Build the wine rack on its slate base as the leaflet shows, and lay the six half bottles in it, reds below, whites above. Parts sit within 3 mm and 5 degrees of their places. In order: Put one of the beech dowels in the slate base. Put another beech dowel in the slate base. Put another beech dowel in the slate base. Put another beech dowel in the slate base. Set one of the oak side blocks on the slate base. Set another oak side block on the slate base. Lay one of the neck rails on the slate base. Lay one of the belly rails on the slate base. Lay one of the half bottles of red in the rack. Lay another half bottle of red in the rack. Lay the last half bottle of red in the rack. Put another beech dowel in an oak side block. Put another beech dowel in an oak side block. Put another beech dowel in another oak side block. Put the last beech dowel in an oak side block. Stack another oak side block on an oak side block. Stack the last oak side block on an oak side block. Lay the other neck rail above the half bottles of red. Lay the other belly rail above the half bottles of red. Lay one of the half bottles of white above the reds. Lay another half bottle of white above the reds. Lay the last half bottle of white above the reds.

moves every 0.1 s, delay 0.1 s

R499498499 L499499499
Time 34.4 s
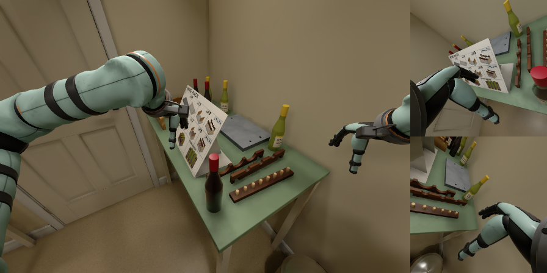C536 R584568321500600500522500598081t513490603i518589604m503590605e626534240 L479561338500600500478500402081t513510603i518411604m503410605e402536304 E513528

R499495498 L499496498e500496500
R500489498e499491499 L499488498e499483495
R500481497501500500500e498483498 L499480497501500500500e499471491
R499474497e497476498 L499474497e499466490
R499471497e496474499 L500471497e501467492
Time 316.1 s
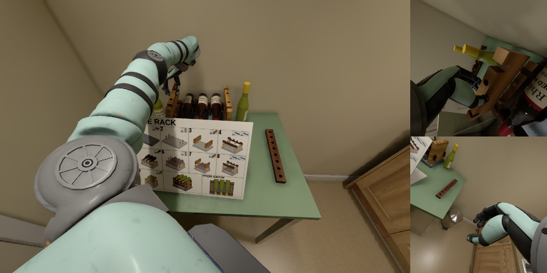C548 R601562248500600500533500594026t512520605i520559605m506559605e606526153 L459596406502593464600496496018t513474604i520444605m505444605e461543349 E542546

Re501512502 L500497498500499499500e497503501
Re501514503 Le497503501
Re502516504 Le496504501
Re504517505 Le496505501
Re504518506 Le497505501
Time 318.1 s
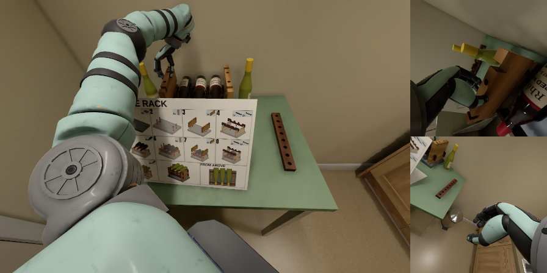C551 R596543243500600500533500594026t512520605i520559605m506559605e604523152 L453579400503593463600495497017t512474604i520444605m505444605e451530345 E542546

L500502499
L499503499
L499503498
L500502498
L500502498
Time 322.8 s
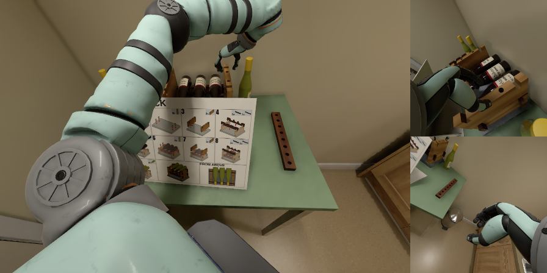C551 R596543243500600500533500594026t512520605i520559605m506559605e603523152 L516572395502596529600498499036t513485604i520436605m506437605e478523340 E542546

hold
hold
hold
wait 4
L497500500
hold
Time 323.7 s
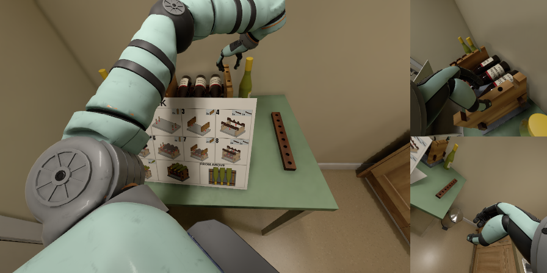C551 R596542243500600500533500594026t512520605i520559605m506559605e603523152 L517572395501596529600499499036t513485604i520436605m506437605e480523340 E542546

hold
hold
L498509499
L498519500501500501500
L498522501
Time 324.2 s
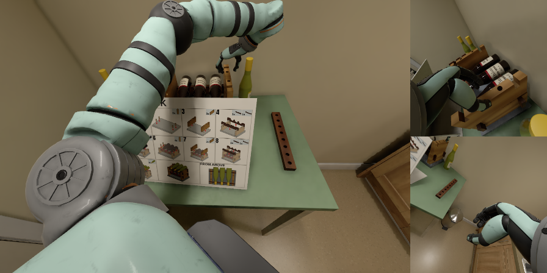C551 R596543243500600500533500594026t512520605i520559605m506559605e603523152 L517575395501596530600499499036t513485604i520436605m506437605e479524341 E542546

L498520502
L499515501
L499510500
hold
L499500499
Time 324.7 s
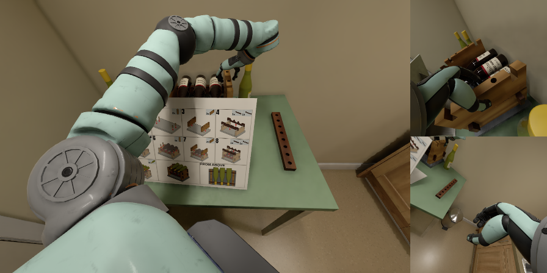C551 R596542243500600500533500594026t512520605i520559605m506559605e603523152 L516585396500595530600500499036t513485604i520436605m506437605e480530342 E542546

hold
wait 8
L499498499t500495500i500505500m500505500
hold
Li500505500m500505500
Lt500496500i500505500m500505500
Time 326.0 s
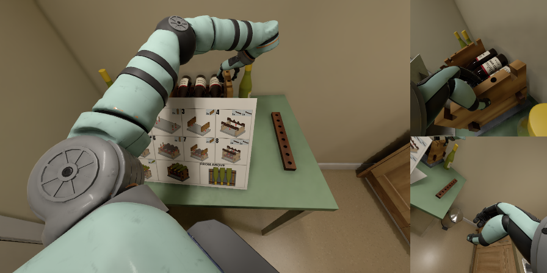C551 R596542243500600500533500594026t512520605i520559605m506559605e603523152 L517585396500595530600500499028t513481604i520440605m506441605e480530342 E542546

Li500505500m500505500
Lt500497500i500505500m500505500
Lt500497500i500505500m499500500
Lt500501500i500505500m500499500
Lt500498499i500501499m500502499
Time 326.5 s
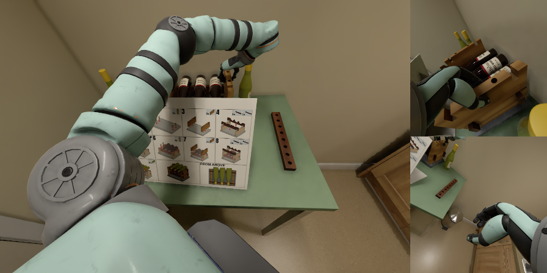C551 R596542243500600500533500594026t512520605i520559605m506559605e603523152 L517585396500595530600500499020t513478604i520446606m505445605e480530342 E542546

Lt501490498i499504498m500506498
Lt501483495i499506497m499509497
Lt501483495i499508498
Lm500508497
hold
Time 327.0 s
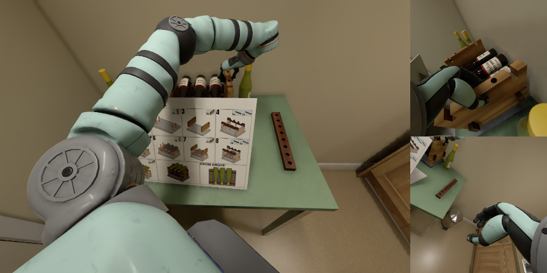C551 R596542243500600500533500594026t512520605i520559605m506559605e603523152 L517585396500595530600500499017t513476604i520447605m505446605e480530342 E542546

L499497499m500509497
hold
hold
L499497499
hold
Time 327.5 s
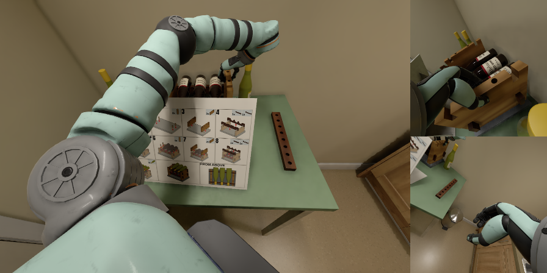C551 R596542243500600500533500594026t512520605i520559605m506559605e603523152 L517585396500595530600500499017t513476604i520447605m506447605e480530342 E542546

hold
hold
hold
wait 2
L498498499499500499500
L497497499499501499500
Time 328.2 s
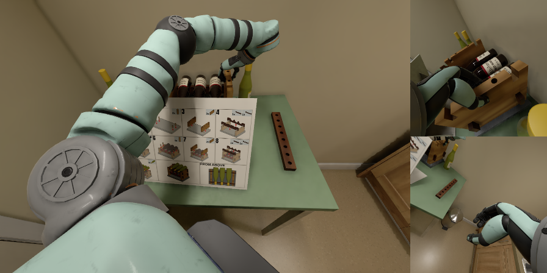C551 R596542243500600500533500594026t512520605i520559605m506559605e603523152 L517584396500595530600500499017t513476604i520447605m506447605e480530342 E542546

hold
L498498499
L499499499
L499500499
Lt503484495
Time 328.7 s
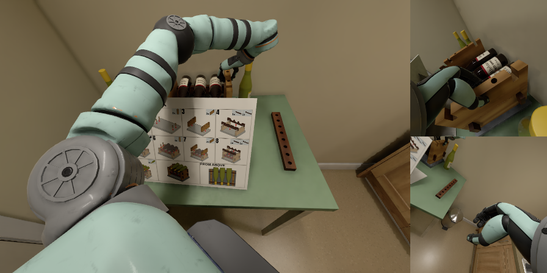C551 R596542243500600500533500594026t512520605i520559605m506559605e603523152 L516585396501596529600499498017t513476604i520447605m506447605e479530342 E542546

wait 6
Lt501492498i499504499m500505498
L499499499t499500500i500501500m500501500
Lt500501500i500499500m500499500
Lt500501500i500498500m500498500
L499498499t500502500i500497500m500497500
L499496499t500502500i500497500m500497500
L498490498t500506500i500494500m500494500
L498485498t500504500
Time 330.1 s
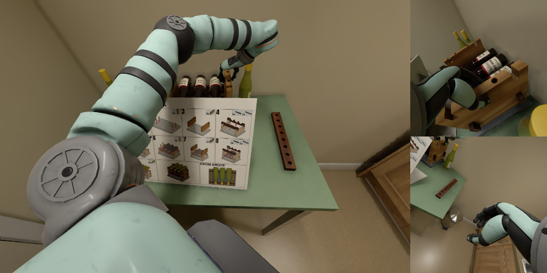C551 R596543243500600500533500594026t512520605i520559605m506559605e603523152 L516584396501596529600499498023t513479604i520444605m506443606e479529342 E542546

L498480497t500502500
L499478496
L499480497
L499485498
L499491498
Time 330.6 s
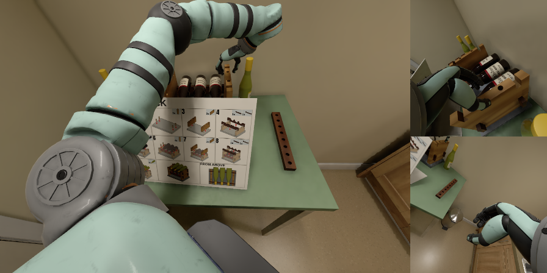C551 R596542243500600500533500594026t512520605i520559605m506559605e603523152 L516575395502596529600499498032t513483604i520439605m506439606e478523341 E542546

L499496499
hold
hold
R499498499
R498494498e501496501 L498494499e504493497
R498487498e501490501 L498486498e506483493
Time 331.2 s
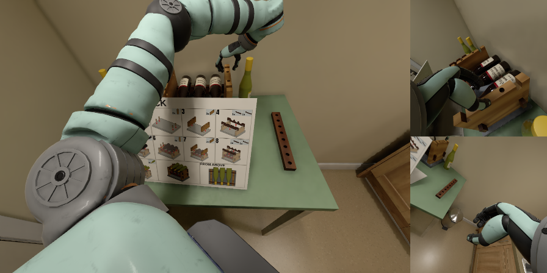C551 R596542243500600500533500594026t512520605i520559605m506559605e604523152 L516573394501596529600499498032t513483604i520439605m506438606e478522340 E542546

R498479497e503486502 L498477498e507477491
R498474497e505484504 L498473498e508476490
R498471499e505482506 L499470499e510474489
R499475500e504483505 L499475500e509479491
R500478501e502483503 L499479500e507482493
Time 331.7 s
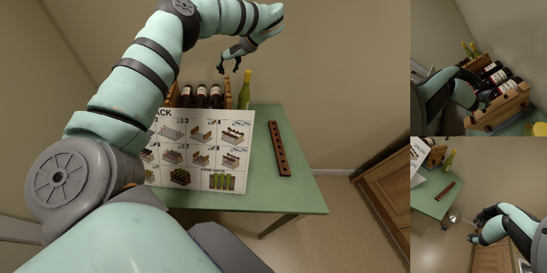C549 R599541245500600500533500594026t512520605i520559605m506559605e607525157 L519571398502596529600499498032t513483604i520439605m506438606e485520339 E542546

R499481501e501483501 L499482500e506484494
R499481500e501483501 L499482500e506485495
R499480500e501481501 L499480499e506483494
R499479500e500479501 L498479499e507482494
R499481499e500480500 L499482499e507485495
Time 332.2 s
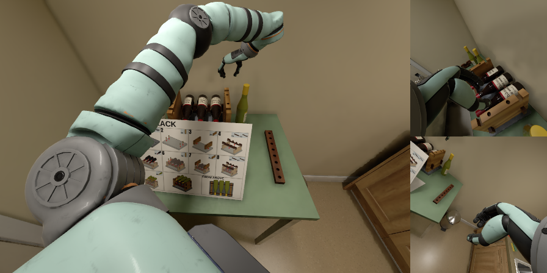C548 R602542249500600500533500594026t512520605i520559605m506559605e610527160 L522572401501596529600499498032t513483604i520439605m506438606e490521338 E542546

R499488500e499483498 L499489500e507490497
Re499490499 Le505496498
hold
hold
hold
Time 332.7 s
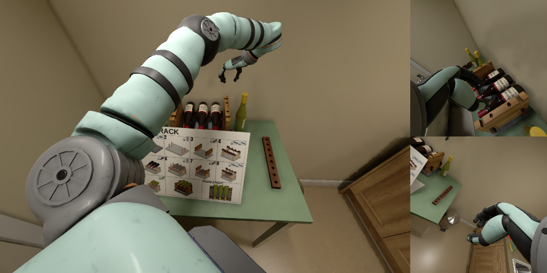C547 R603545251500600500533500594026t512520605i520559605m506559605e611527161 L524576403501596529600499498032t513483604i520439605m506438606e494524339 E542546

R499497499
L495499499i500501500m499501500
L482505500499500498500t500495499i499503499m499503499
L468512501498500497500t500498500i500502500m500502500e462496514
L457516501498500496500t500495499i499503499m500503499
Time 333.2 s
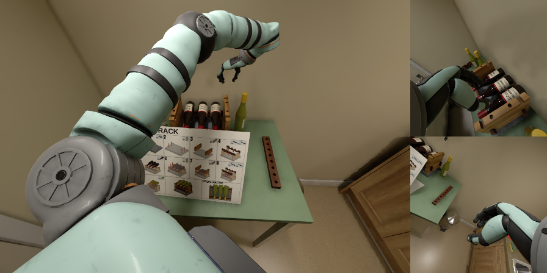C547 R603545251500600500533500594026t512520605i520559605m506559605e610527161 L521577403502596529600498498030t513482604i520440605m505439605e490522340 E542546

L450519502498499496500t501491498i499505499m500505498
L448520501498499496500t500501501i500499500m500499500
L449519499498500497500m500498501
L450518498498500497500
L450518497498499498500
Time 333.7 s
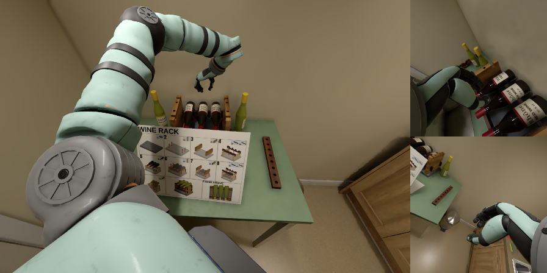C547 R603545251500600500533500594026t512520605i520559605m506559605e611527161 L496588403509596526600491498024t513478604i520442605m505441605e463521345 E542546

L449518496498499499500
L449517497498499499500
L449517497
L449518497499499501500
L450518497
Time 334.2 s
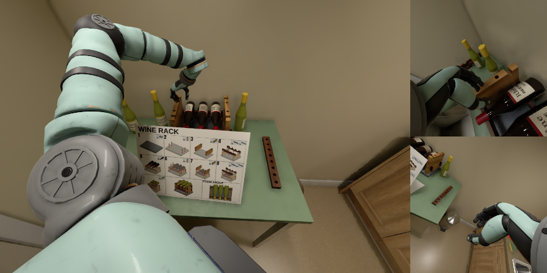C547 R603545251500600500533500594026t512520605i520559605m506559605e611527161 L468599402511597523599488500028t513481605i520440605m505441605e439524343 E542546

L451518497499499502500e471511491
L451518497
L451519498500500502500
L451520498500500503500
L451521497
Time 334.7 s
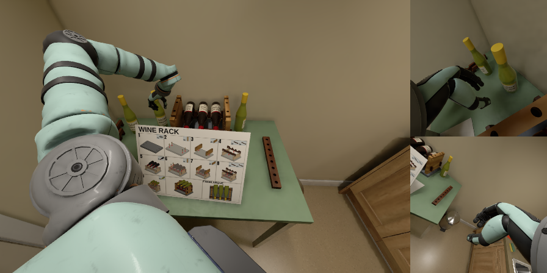C547 R604545251500600500533500594026t512520605i520559605m506559605e611527161 L441610401508597522600491501028t513481605i520440605m505441605e425530339 E542546

L452521495501500502500
L451520494502501502500
L451519492502501502500
L452519490502501502500
L452518489502501502500
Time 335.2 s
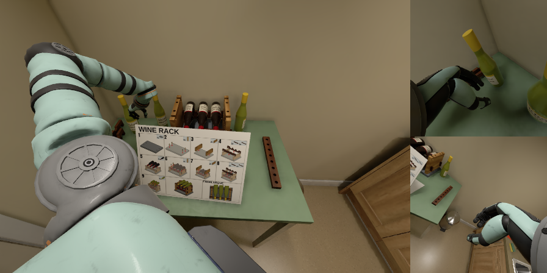C547 R604545251500600500533500594026t512520605i520559605m506559605e612527161 L414623399504597523600495500028t513481605i520440605m505441605e416533334 E542546

L452518487502501501500
L451517485502501501500
L452516485502501501500
L454515484502501501500e491509495
L457514484502502501500
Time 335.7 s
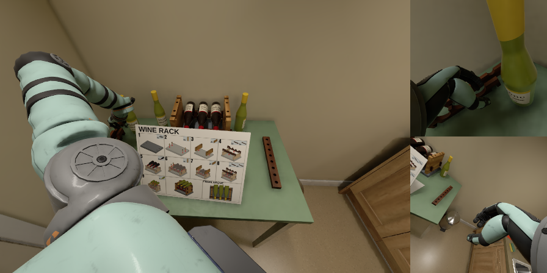C547 R604545251500600500533500594026t512520605i520559605m506559605e612527161 L387634393503597526600498498028t513481605i520440605m505441605e411537331 E542546

L462512486502502501500
L469510488502501501500
L476506490502500501500
L483503493
L492501496
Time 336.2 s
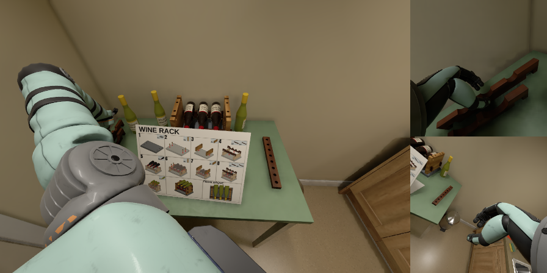C547 R604545251500600500533500594026t512520605i520559605m506559605e612527161 L368641386502596529600499496028t513481605i520440605m505441605e409542330 E542546

hold
hold
hold
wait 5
L501498499
L502498499
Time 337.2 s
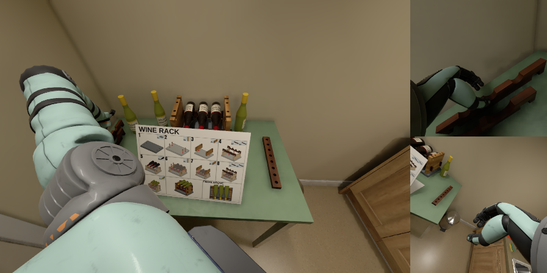C547 R604545251500600500533500594026t512520605i520559605m506559605e612527161 L366642386502596529600499496028t513481605i520440605m505441605e409543330 E542546

hold
hold
L500499500
L500507503501501500500
L500516506
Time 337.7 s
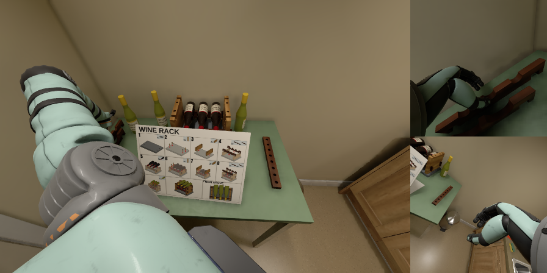C547 R604545251500600500533500594026t512520605i520559605m506559605e612527161 L366643386502596530600499496028t513481605i520440605m505441605e409543331 E542546

L500520505
L501519503
L501514501
L500509500
L500504499
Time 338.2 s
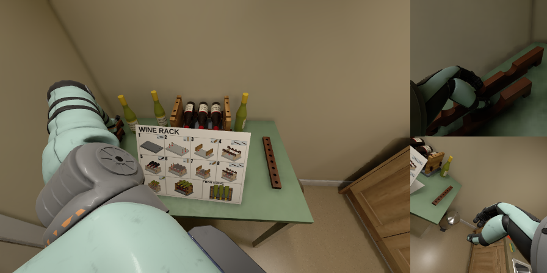C547 R604545251500600500533500594026t512520605i520559605m506559605e612527161 L366653388502595530600499495028t513481605i520440605m505441605e413553334 E542546

hold
hold
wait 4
Lt500493500i500504500m500505500
hold
Li500504500m500505500
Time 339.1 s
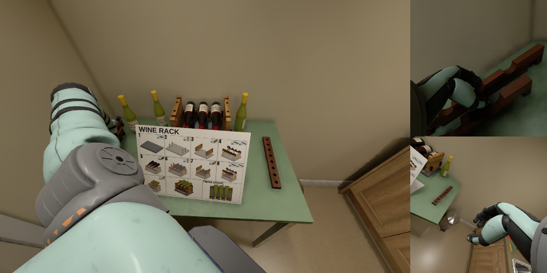C547 R604545251500600500533500594026t512520605i520559605m506559605e612527161 L366654388502595530600499495026t513480605i520441605m505441605e413555335 E542546

Lt500494500i500504500m500505500
Lt500495500i500504501m500501500
Lt500495500i500504501
Li500505500
Lt500496499i500503499m500503499
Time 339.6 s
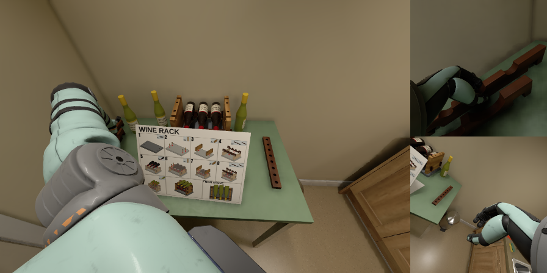C547 R604545251500600500533500594026t512520605i520559605m506559605e612527161 L366654388502595530600500495013t513471605i520447606m505446606e413555335 E542546

Lt501490497i499506498m500506498
Lt501484494i498508497m500509497
L501492500t501483493i498509497
L501481501t502483493i499510497m499509497
L503468504499501501500
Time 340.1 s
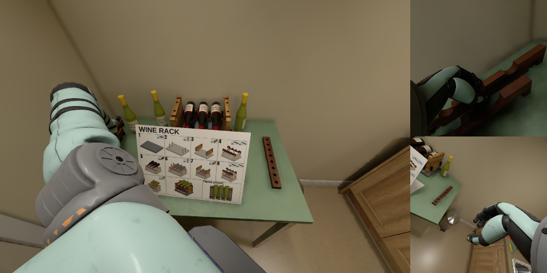C547 R604545251500600500533500594026t512520605i520559605m506559605e612527161 L367653388502595530600500495009t513469605i520448606m506447605e413554334 E542546

L507457508497502502500
L509450510496503502500
L510448512496503502500
L511448513496503502500
L512448512496503502500
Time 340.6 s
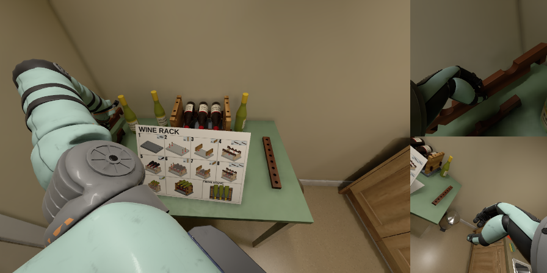C547 R604545251500600500533500594026t512520605i520559605m506559605e612527161 L370631394500597525600502491009t513469604i521448606m505448606e409538329 E542546

L514449512496504502500
L515449512495504502500
L517449511495504502500
L519450510495505501500
L524452509495507501500
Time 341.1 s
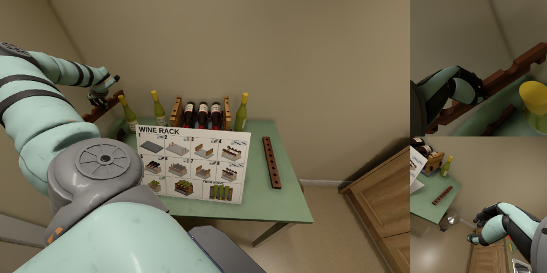C547 R604545251500600500533500594026t512520605i520559605m506559605e612527161 L378604400497599517599505484009t513469604i521448606m505448606e405529322 E542546

L529455508495508502500
L536462507494509501500
L542470505494511500500
L548480505495513500500
L551490505496514499500
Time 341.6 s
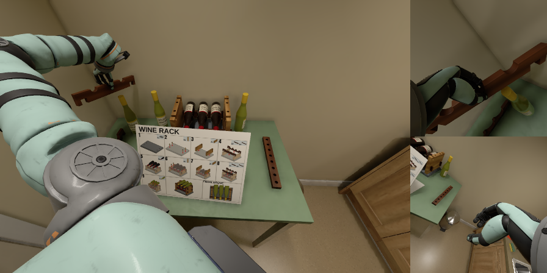C547 R604545251500600500533500594026t512520605i520559605m506559605e612527161 L395582404498600506594504468009t513469604i521448606m505448606e405526321 E542546

L552498504497515498500
L552504504498515497500
L551507505499515497500
L551508506499516496500
L550510505500516496500
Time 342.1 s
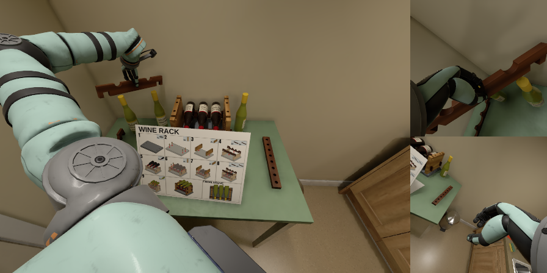C547 R604545251500600500533500594026t512520605i520559605m506559605e612527161 L423582407502600502582500442009t513469604i521448606m505448606e409528326 E542546

L550510504501517495500
L549510503501517495500
L547510500502517495500
L545509496502518494500
L543509491502518494500t502484494i497510496m500509496
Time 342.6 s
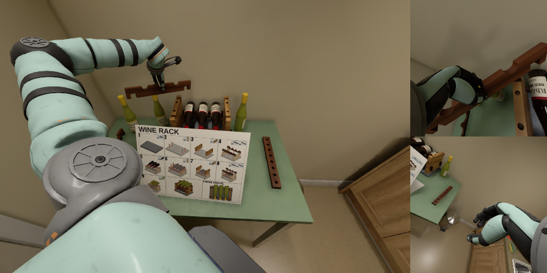C547 R604545251500600500533500594026t512520605i520559605m506559605e611527161 L451589410510600501559495420009t513469604i521448606m505448606e415531332 E542546

L540509487503517494500
L538509484503517493500
L536509480503517493500
L534508476503517494500
L532508473503517494500
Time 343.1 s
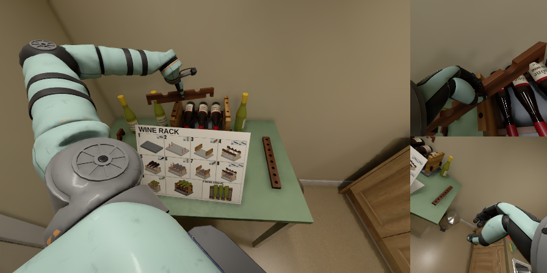C547 R604545251500600500533500594026t512520605i520559605m506559605e611527161 L473595403520598500529494404009t513470604i519448605m506448606e415532333 E542546

L529508472504516494500
L525507474503514495500
L520505477502512496500e502497500
L515505483502509497500e501498500
L509506489501505498500
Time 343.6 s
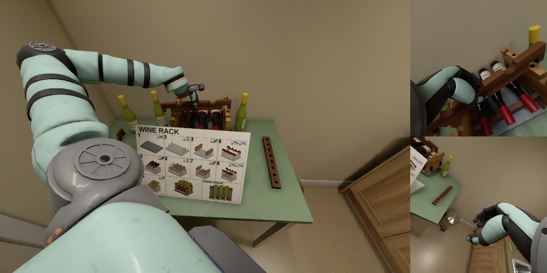C547 R604545251500600500533500594026t512520605i520559605m506559605e611527161 L489600390529596499501499400009t513470604i519448605m506448605e415532333 E542546

L504505493500503499500
hold
L499499499
hold
hold
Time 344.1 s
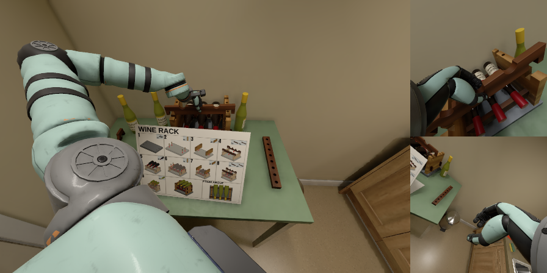C547 R604545251500600500533500594026t512520605i520559605m506559605e611527161 L492602387530595499496500400009t513470604i519448605m506448605e415533333 E542546

hold
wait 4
L499498499
L498498499
hold
hold
